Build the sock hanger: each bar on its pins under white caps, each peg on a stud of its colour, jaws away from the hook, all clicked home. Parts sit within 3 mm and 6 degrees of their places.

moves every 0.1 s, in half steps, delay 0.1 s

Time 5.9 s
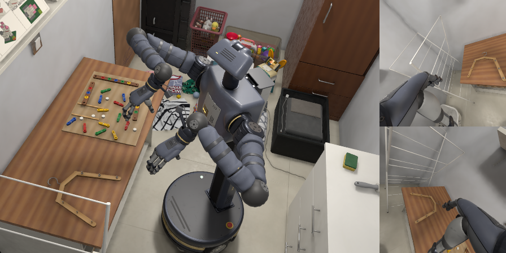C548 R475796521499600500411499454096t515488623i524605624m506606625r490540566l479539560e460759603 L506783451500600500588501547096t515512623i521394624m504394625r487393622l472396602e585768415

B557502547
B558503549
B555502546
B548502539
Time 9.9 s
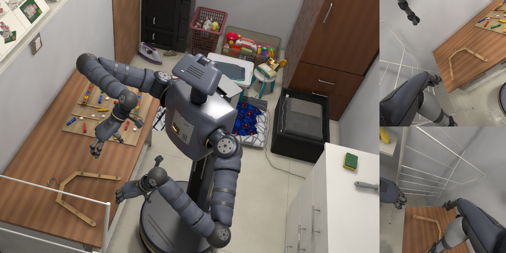C548 R453796479499600500423499436096t515488623i524605624m506606625r490540566l479539560e422758557 L482835447507600498597493478096t515512623i521394624m504394625r487393622l472396602e563821405

L503558547509524510500e513588547
L505556546509522512500e520586553
L508552545511518512500e526584560
L511550542511514512500e532578566
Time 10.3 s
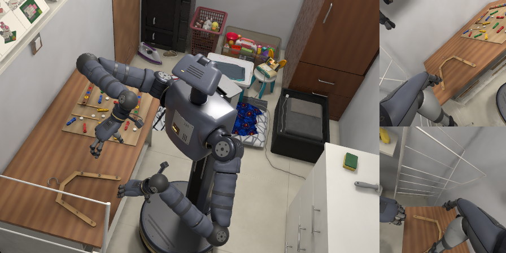C548 R453796479499600500423499436096t515488623i524605624m506606625r490540566l479539560e422759557 L483847458499600505592503461096t515512623i521394624m504394625r487393622l472396602e567840416

L514550539509512512500e539572571
L517550536509510512500e544566575
L519548532507506511500e548560580
L522546527506504508500e551552584
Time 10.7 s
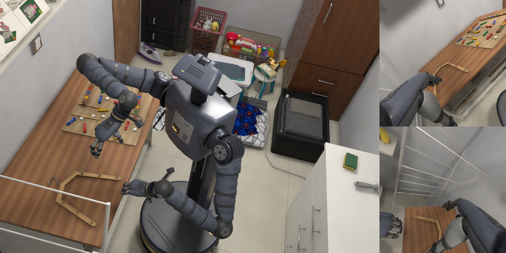C548 R453796479499600500423499436096t515488623i524605624m506606625r490540566l479539560e422759557 L486858466491599512588514455096t515512623i521394624m504394625r487393622l472396602e576855433

L526546524506502508500e555542585
L529546521504498508500e559536586
L535546516502496505500e559526586
L538546513501496504500e560518584
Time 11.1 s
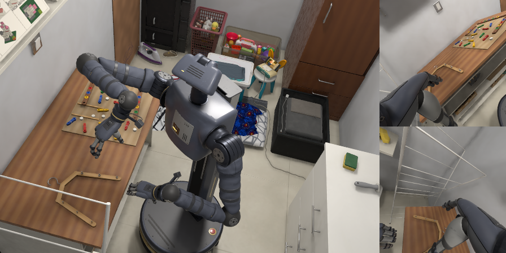C548 R453796479499600500423499436096t515488623i524605624m506606625r490540566l479539560e422759557 L492868471485598515588520457096t515512623i521394624m504394625r487393622l472396602e589863452

L540546512497496501500e558508584
L543544511496494499500e556500583
L546544508496494499500e555494580
L549544506495494496500e552490575
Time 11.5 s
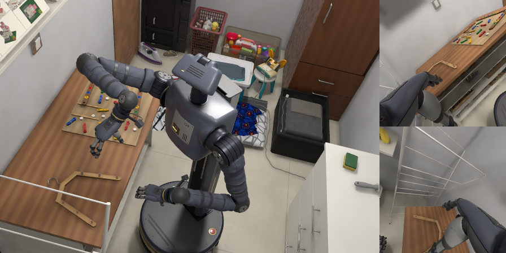C548 R453796479499600500423499436096t515488623i524605624m506606625r490540566l479539560e422759557 L501878473484598513589520460096t515512623i521394624m504394625r487393622l472396602e601863471

L549540504496494494500e547484571
L551536505494494494500e545478566
L551536505494494494500e542476561
L551532505494496492500e537474557
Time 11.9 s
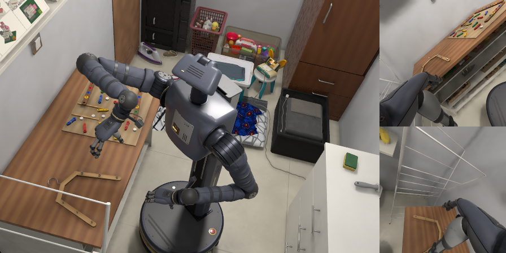C548 R453796479499600500423499436096t515488623i524605624m506606625r490540566l479539560e422759557 L513887474488599508592514463096t515512623i521394624m504394625r487393622l472396602e612859486

L551528505494498492500e533474552
L547526504494498492500e530474547
L545524503494498492500e526474541
L541518504494498492500e521476537
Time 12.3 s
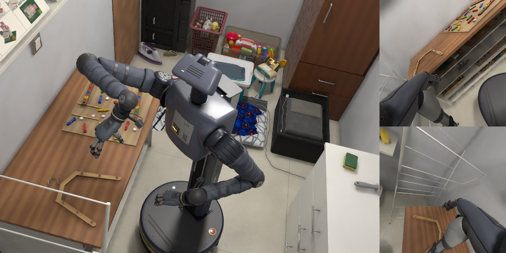C548 R453796479499600500423499436096t515488623i524605624m506606625r490540566l479539560e422758557 L524893475494600504593507464096t515512623i521394624m504394625r487393622l472396602e618853497

L537514504494498492500e519478530
L530512504496498492500e515480524
L525510502498500495500e510484520
L518508502497500497500
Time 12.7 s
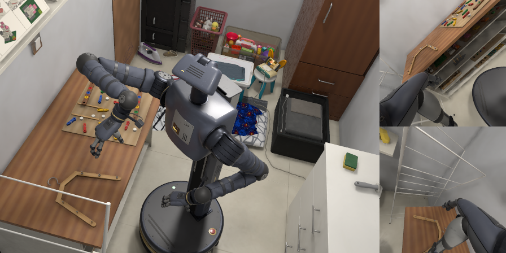C548 R453796479499600500423499436096t515488623i524605624m506606625r490540566l479539560e422758557 L531895475499600501594501465096t515512623i521394624m504394625r487393622l472396602e621848502

L512504502
L506502500
L503500499501500498500
L500500500
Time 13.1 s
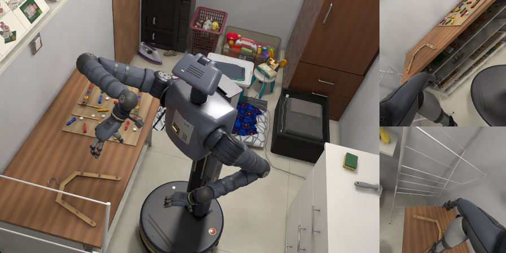C548 R453796479499600500423499436096t515488623i524605624m506606625r490540566l479539560e422758557 L533896476500600500594500466096t515512623i521394624m504394625r487393622l472396602e623847503

hold
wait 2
R503498499
R505498498500496500500
R508496494498494499500e498510495
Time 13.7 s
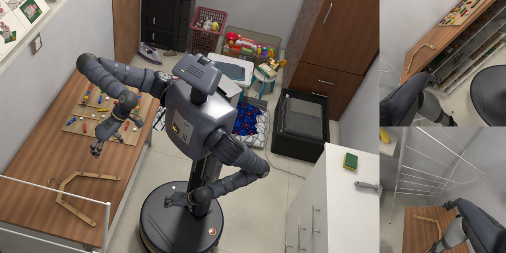C548 R454796478499600500423499436096t515488623i524605624m506606625r490540566l479539560e422758557 L533896476500600500594500466096t515512623i521394624m504394625r487393622l472396602e622847503

R513494494498492499500e496512492
R515492493498488499500e495516490
R518490491496486499500e496518488
R520488490496484499500e494522487
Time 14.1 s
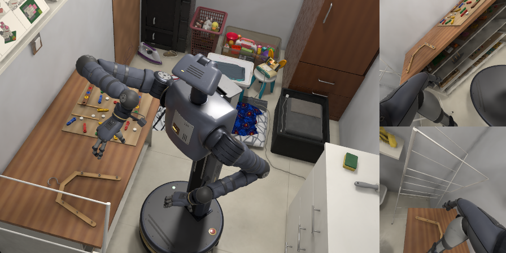C548 R456794477500600499428499430096t515488623i524605624m506606625r490540566l479539560e421762555 L533896476500600500594500466096t515512623i521394624m504394625r487393622l472396602e622847503

R523484489496482499500e495522483
R525482488494480498500e496526480
R527480488492480497500e494532481
R527478490491478495500e496534482
